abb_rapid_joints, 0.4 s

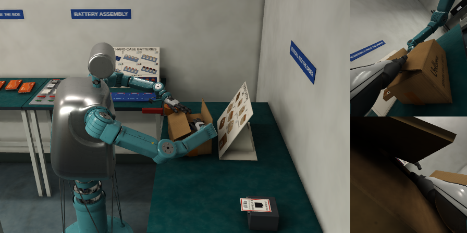R joints 69 13 -53 57 104 -59 -67, 608 22 43, 5 44 -90, 10 89 45, 29, tips 55 104 74, 27 142 97, 4 153 102. L joints 68 65 -69 101 128 -31 -60, 542 197 77, 22 -43 -88, -43 77 -48, 30, tips 56 -104 74, 27 -145 95, 4 -153 102. Torso joints 221. Base. Camera 73 -1706 1066, 21 87 -45, 97 -24 -1
T_ROB_R: MoveAbsJ [69.4,13.0,-52.5,56.5,104.0,-58.7,-67.4], vmax, fine, tool0;
T_ROB_R: g_MoveTo 28.5;
T_ROB_R: Set_thumb [55.2,104.1,74.2];
T_ROB_R: Set_index [26.7,142.2,97.3];
T_ROB_R: Set_middle [4.4,153.1,102.2];
T_ROB_L: MoveAbsJ [67.8,64.5,-69.1,100.9,127.6,-30.9,-59.9], vmax, fine, tool0;
T_ROB_L: g_MoveTo 29.8;
T_ROB_L: Set_thumb [55.9,-104.1,74.1];
T_ROB_L: Set_index [26.9,-144.7,95.3];
T_ROB_L: Set_middle [4.4,-153.1,102.0];
Set_torso [221.2];
Set_base [0.0,0.0,0.0];

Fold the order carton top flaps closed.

T_ROB_R: MoveAbsJ [79.5,18.9,-54.5,66.8,99.5,-66.8,-50.1], vmax, fine, tool0;
T_ROB_R: g_MoveTo 28.8;
T_ROB_R: Set_thumb [55.4,104.3,74.2];
T_ROB_R: Set_index [26.6,143.5,96.8];
T_ROB_R: Set_middle [4.4,153.1,102.4];
T_ROB_L: MoveAbsJ [68.7,61.7,-71.7,96.4,125.3,-34.1,-56.1], vmax, fine, tool0;
T_ROB_L: g_MoveTo 25.1;
T_ROB_L: Set_thumb [55.9,-104.3,74.2];
T_ROB_L: Set_index [27.1,-135.0,105.0];
T_ROB_L: Set_middle [4.2,-153.6,101.7];
Set_base [0.1,0.1,0.0];
